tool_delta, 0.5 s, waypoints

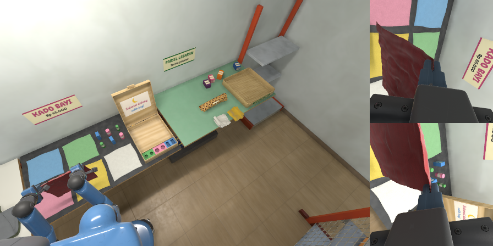R -597 1133 381, -38 71 60, -38 -71 59, 2. L -801 1134 253, -38 71 60, -38 -71 60, 3. Base. Camera 2323, 4 84 54, 100 -5 0

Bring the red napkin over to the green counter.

R498500500500500500498 L498500500500500500497 B500405502
